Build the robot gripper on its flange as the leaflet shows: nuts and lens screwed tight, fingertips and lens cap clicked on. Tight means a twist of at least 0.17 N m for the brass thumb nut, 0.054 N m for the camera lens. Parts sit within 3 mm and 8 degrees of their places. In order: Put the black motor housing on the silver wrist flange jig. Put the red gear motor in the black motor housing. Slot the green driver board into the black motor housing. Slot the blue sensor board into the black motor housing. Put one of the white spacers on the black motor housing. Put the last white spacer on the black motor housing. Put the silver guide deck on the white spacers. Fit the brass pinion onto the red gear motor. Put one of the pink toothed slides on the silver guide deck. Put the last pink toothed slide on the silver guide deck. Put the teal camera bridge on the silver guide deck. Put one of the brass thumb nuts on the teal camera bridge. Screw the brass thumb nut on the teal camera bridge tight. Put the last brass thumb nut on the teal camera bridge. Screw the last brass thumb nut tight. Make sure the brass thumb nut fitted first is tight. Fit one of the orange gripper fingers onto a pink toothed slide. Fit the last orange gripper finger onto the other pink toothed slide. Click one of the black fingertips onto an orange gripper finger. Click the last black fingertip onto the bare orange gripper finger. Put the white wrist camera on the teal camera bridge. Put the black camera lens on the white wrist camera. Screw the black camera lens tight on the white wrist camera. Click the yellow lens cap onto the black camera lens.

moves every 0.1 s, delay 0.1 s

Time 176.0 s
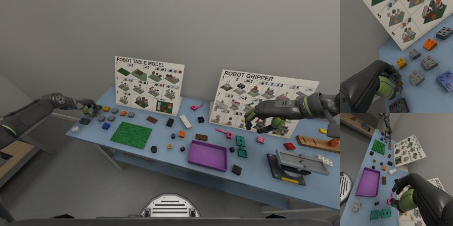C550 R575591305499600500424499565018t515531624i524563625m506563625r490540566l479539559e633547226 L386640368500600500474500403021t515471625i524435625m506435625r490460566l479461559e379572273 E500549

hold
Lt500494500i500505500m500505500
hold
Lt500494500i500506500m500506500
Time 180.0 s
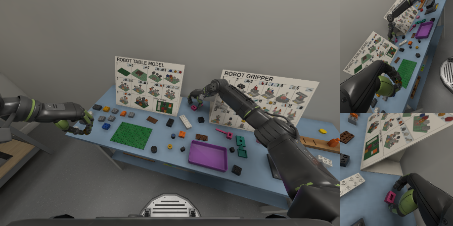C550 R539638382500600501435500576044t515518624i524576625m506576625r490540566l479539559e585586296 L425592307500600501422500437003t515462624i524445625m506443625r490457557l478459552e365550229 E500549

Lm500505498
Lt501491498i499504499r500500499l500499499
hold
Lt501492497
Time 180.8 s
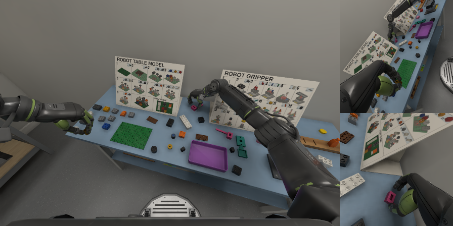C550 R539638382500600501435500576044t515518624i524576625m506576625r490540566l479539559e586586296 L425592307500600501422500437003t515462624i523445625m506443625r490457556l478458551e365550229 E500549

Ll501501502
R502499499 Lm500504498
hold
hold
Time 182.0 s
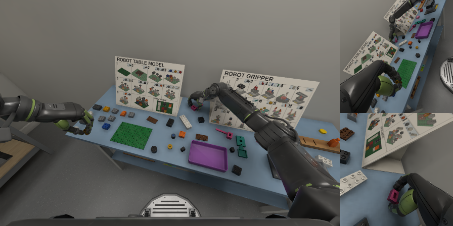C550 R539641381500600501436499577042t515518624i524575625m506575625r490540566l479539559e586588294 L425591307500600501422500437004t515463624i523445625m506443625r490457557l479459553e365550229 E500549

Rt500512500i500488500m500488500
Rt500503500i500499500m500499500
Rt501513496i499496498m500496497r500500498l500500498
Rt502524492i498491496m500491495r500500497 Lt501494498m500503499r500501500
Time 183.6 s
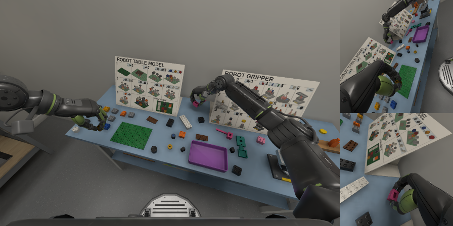C550 R540624373499600502435498576027t515526624i523569625m506569625r490541557l479541552e597582290 L436591311500600500416500445003t515462624i523445625m506443625r490457556l478458551e366553243 E500549

R506458467499498500500
R506460467499498500500r500502499
R507463465499498500500
R510467462499498500500
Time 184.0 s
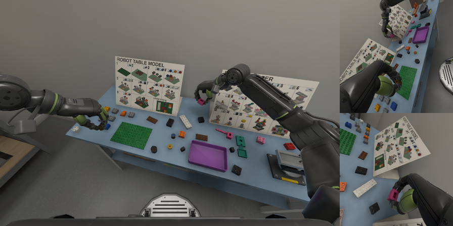C550 R543607359500600502433498574027t515526624i523569625m506569625r490543556l478541551e607577285 L436591311500600501416501445003t515462624i523445625m506443625r490457556l478458551e366553243 E500549

R514474458499497501500e527486477
R517480455500497501500
R519488454500497500500
R521494453499497500500
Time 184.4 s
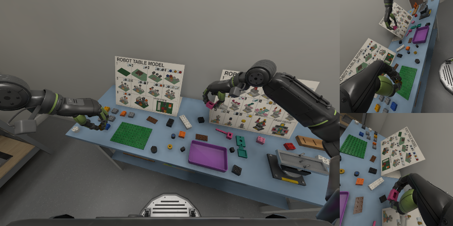C550 R549598340500600502430498571027t515526624i523569625m506569625r490543556l478541551e619571272 L436591311500600501416501445003t515462624i523445625m506443625r490457556l478458551e366553243 E500549

R524497454499497500500
R527498456499496500500
R530499462
R532500470499498501500
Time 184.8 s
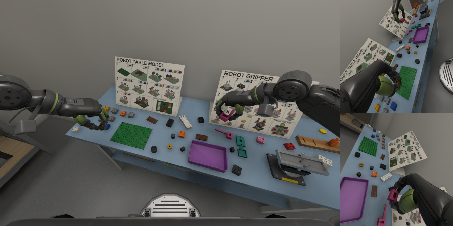C550 R560598322500600502427499568027t515526624i523569625m506569625r490543556l478541551e630564252 L436591311500600501416501445003t515462624i523445625m506443625r490457556l478458551e366554244 E500549

R528499480500498501500
R521499488500498500500
R511499495
hold
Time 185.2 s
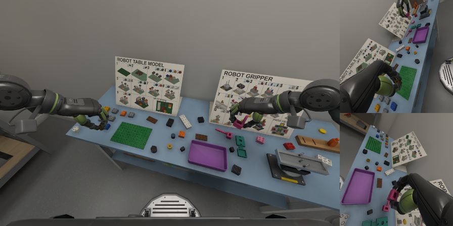C550 R569598316499600502426498567027t515526624i523569625m506569625r490543556l478541551e633557240 L436591312500600501416501445003t515462624i523445625m506443625r490457556l478458551e366554244 E500549

R500499500499500500500
hold
hold
hold
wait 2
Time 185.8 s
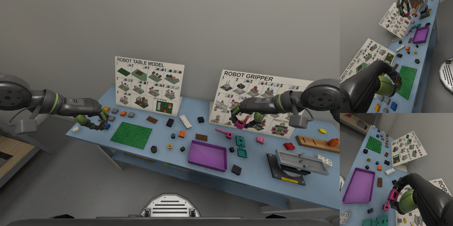C550 R569598316499600501426499567027t515526624i523569625m506569625r490543556l478541551e633557240 L436591312500600501416501445003t515462624i523445625m506443625r490457556l478458551e366554244 E500549

R499500500
hold
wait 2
B500498496
B500493484
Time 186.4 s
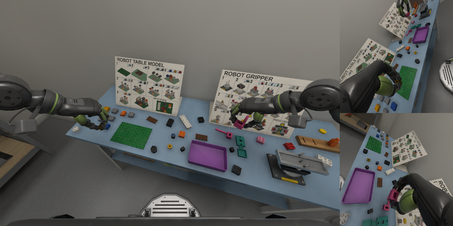C550 R569598317499600501426499567027t515526624i523569625m506569625r490543556l478541551e633557241 L436591312500600501416501445003t515462624i523445625m506443625r490457556l478458551e366554244 E500549

B499485468
Lt499493498i499505498 B498478453
B497473441
R504500498 B497470433
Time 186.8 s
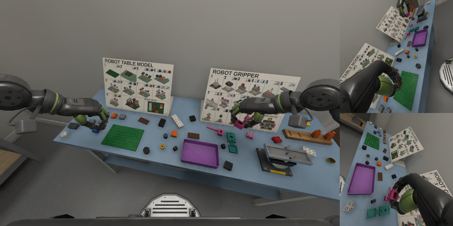C550 R570598316500600501426499567027t515526624i523569625m506569625r490543556l478541551e634557240 L437592311501600501416501445003t515462624i523445625m506443625r490457556l478458551e367554244 E500549

B497469431
B497471435
B497474443
Lt501492498i500503499 B498479453
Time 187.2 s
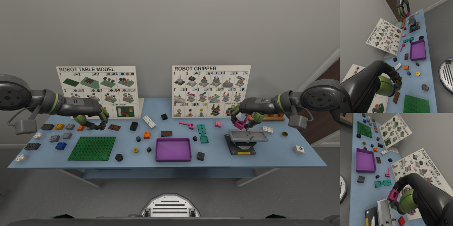C550 R569598316499600501426499567027t515526624i523569625m506569625r490543556l478541551e633557237 L436591311500600501416500445003t514462624i523446625m506443625r490457556l478458551e367553246 E500549

B499486468
B500494485
B501496491
Lt501494498m500504499 B503492481
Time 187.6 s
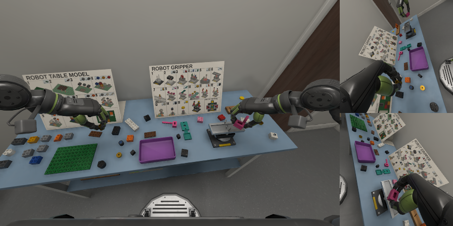C550 R568598316499600501426498567027t515526624i523569625m506569625r490543556l478541551e632558241 L436591312500600501416500445003t514462624i524445625m506443625r490457556l478458551e365553244 E500549

Lt501495498i499502499m500503499 B505485464
Lt501496498l500500501 B507478449
Lt501496499r500500501l501500501 B508473439
Lt501494499i499503499 B509471434
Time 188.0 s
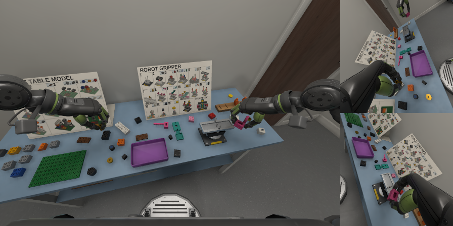C550 R570598316500600501426499567027t515526624i523569625m506569625r490543556l478541551e635557241 L437592312501600501416501445003t515462624i524445625m506443625r490457556l478458551e368554244 E500549

Lt501492498i499504499m500504499 B509470433
Lt501491497m500505498r500500499 B508472437
Lt501493497m500504498l500500499 B507476444
Lt501495499i499503499m500503499 B506482456
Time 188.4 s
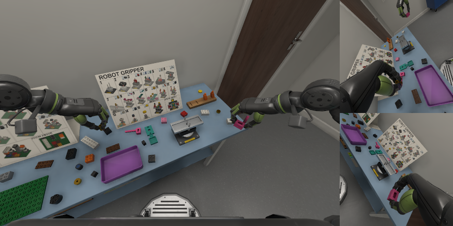C550 R569598316499600501426499567027t515526624i523569625m506569625r490543556l478541551e632557240 L436591311500600501416500445003t515462624i523445625m506443626r490457557l479458552e365553243 E500549

Lt500496499r500500501l500500501 B504488472
Lt501494499 B501495488
Lt501494498i500503499
L497500498t501496499i500502499
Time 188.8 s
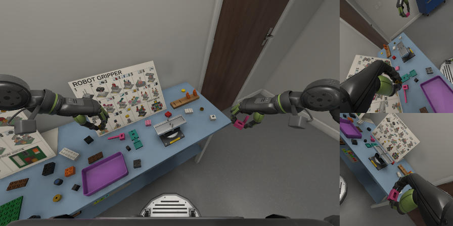C550 R569598316499600501426499567027t515526624i523569625m506569625r490543556l478541551e631557240 L436591311500600501416500445004t515463624i523445625m506443626r490458557l478458552e364553243 E500549

Rt501526491 Lt500497499i500501499m500502499r500501501l501501501
Lr500501502
Lr500501502l501501502
Lr500500502
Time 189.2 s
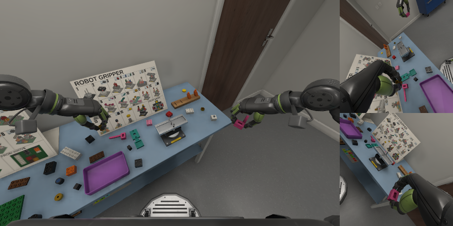C550 R569598316499600501426499567027t514526624i523568625m506569625r490543556l478541551e633557241 L436592312500600501416501445004t515463624i524445625m506443626r490458559l479459553e366554244 E500549

Lt500495499i499502500m500503499r500500501
Lt501495498m500503498
Lr500500499l500500499
L502499500t500496499m500503499
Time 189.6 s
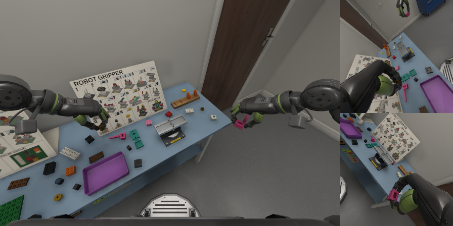C550 R569598316499600501426499567027t514526624i523568625m506569625r490543556l478541551e633557241 L436592311500600501416501445004t515462624i523444625m506443625r490458560l479460555e366554244 E500549

L511501503500503500500
L521503507500506500500t500492498i500504499m500504499r500499499
L533506513500509500500t501493498r500499498l500499499
L542507516500511500500t501495498i500502499m500503498
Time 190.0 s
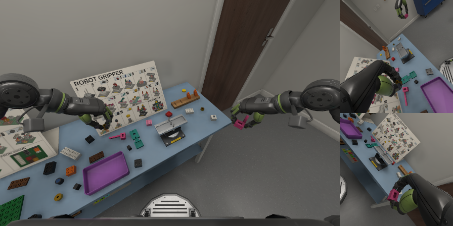C550 R569598316499600501426499567027t514526624i523568625m506569625r490543556l478541551e633557241 L443593314500600501413501451003t515462624i524445625m506443626r490458559l478460554e368556255 E500549

L546508517500512500500t500497499m500502499r499500500
L547508517500512500500i499501499r500501501l501500501
L547508517501512500500r500501502e530509550
L547507517501512500500t500495498i499502499m500503498e532507546
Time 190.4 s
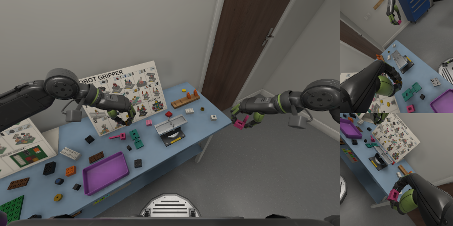C550 R569598316499600501426499567027t514526624i523568625m506569625r490543556l478541551e632557240 L463597321500600500406500467004t515463624i524445625m506443626r490458559l479459553e379562277 E500549

Rt503526491 L546507516501512499500t501493498i499503499m500504498r500499500e535507542
L546508517501513499500t501491497i499504499m499505498r500499498l500500499
L546508517500513500500t501488496i499505498m499506497l500500498
L546508517500512500500t501487496i499506498m499507497r500499497
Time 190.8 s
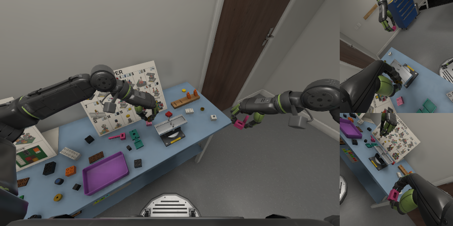C550 R569598316499600501426499567027t514526624i523568625m506569625r490543556l478541551e632557240 L481600328500600500401500483003t515462624i523445625m506443625r490458559l479459554e391564291 E500549

L543511515501511499500t501488496l500499498
L536514513501510499500
L521516507501506500500t501489496
L507515502t501491497i499505498m500506498
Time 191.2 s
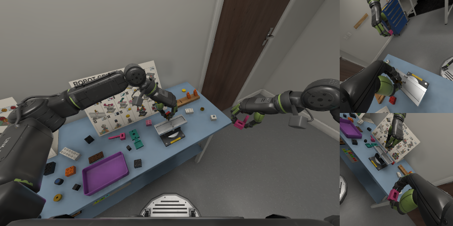C550 R569598316499600501426499567027t514526624i523568625m506569625r490543556l478541551e632557240 L500605334500600500400500501002t515461624i523445625m506444625r490457556l478458551e409568302 E500549

L499511499t500493498i499504499m500504498
L498506499500500499500t500496499i499503499m500503499
Ll500500501
Lt500496499i500502499m501502499r500501501l500501501
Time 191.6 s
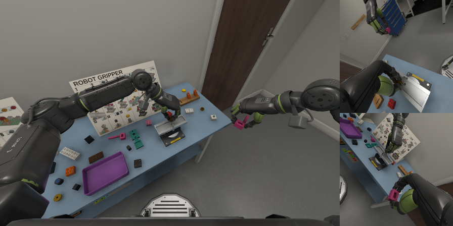C550 R569598316499600501426499567027t514526624i523568625m506569625r490543556l478541551e632557240 L502611335500600500400500502003t515462624i523445625m506444625r490457556l478458551e412571303 E500549

Lt500497499i500501499r500501502l501501502
Rt504526491 L499499499r500501503l501501502
Ll501501502
Lt500496499
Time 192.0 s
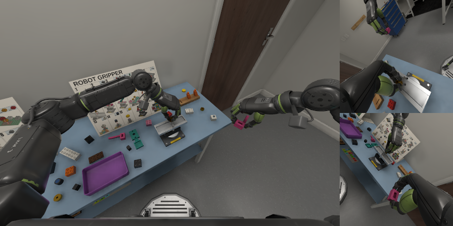C550 R569598316499600501426499567027t515526624i523569625m506569625r490543556l478541551e632557240 L502611335501600500400501502004t515463624i524445625m507443625r490458559l479459553e412571303 E500549

Lt500493498i499503499m499503498
Lt500492497m499504498r499500499l500499499
Lr499499498l500499498
Lt501491497i499504499m500505498
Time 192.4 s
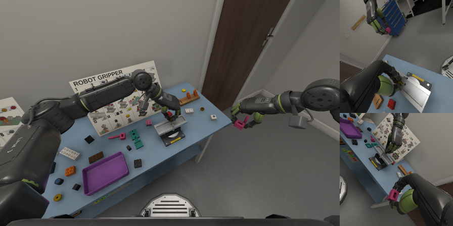C550 R569598316499600501426499567027t515526624i523569625m506568625r490543556l478541551e632557240 L502611335501600500400501502003t515462624i523445625m506443625r490458559l479459553e412571303 E500549

L498499499t500492498r500499498l500499498
hold
hold
hold
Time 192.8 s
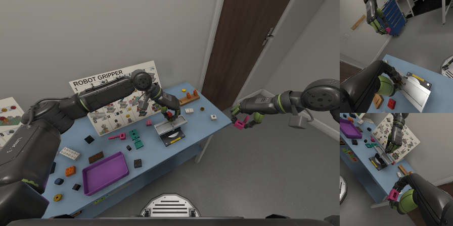C550 R569598316499600501426499567027t515526624i523569625m506568625r490543556l478541551e632557240 L502611335501600500400501502003t515462624i523445625m506444625r490457557l478458551e412571303 E500549

L498502498500500498500t500494498i499503499m500504498
L498504497501500496500t500495498m500503499
L498503498t500496499i500502499r500500501l501501501
L499500499500500498500r500501501
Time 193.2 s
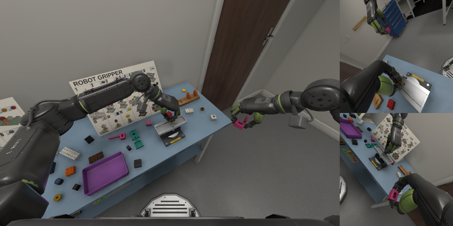C550 R569598316499600501426499567027t515526624i523569625m506568625r490543556l478541551e632557240 L502612335504600501400504502003t515462624i523445625m506443625r490457557l478458551e410573301 E500549

L499499499t500495498
Ll500500501
hold
Lt501493498i499503499m500504498
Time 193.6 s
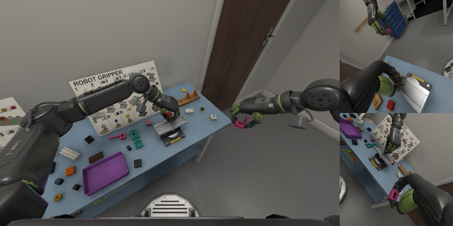C550 R569598316499600501426499567027t515526624i523569625m506568625r490543556l478541551e632557240 L502612335505600501400505502003t515462624i524445625m506443625r490458558l478459552e410573301 E500549

Lt501492498m500505498r500499499l500500499
Lt501491498i499504499
hold
Lr500499499l500499499
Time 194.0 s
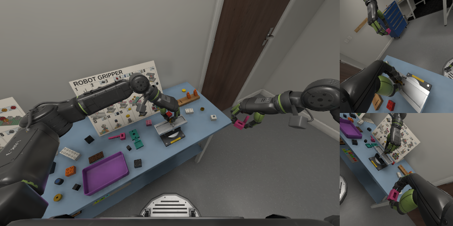C550 R569598316499600501426499567027t515526624i523569625m506568625r490543556l478541551e632557240 L502612335505600501400505502003t515462624i524445625m506444625r490457557l478459552e410573301 E500549

L499500499t500495498i499503499m500504498
L500501499t500497499i499502500m500503499r499500500l501500500
L500502499t500498499i499501500m500502499r500501502l501501502
L500502499t500497499r500502503
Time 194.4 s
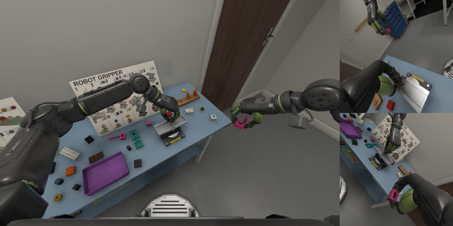C550 R569598316499600501426499567027t515526624i523569625m506568625r490543556l478541551e632557240 L502613335505600501400505502004t515463624i523445625m507443626r490457556l478458551e410574301 E500549

L499502499l501501502
Rt502527491m500488496 Lt500497499i500501499r500501502l501501502
L499499499t500496499
Ll500500501
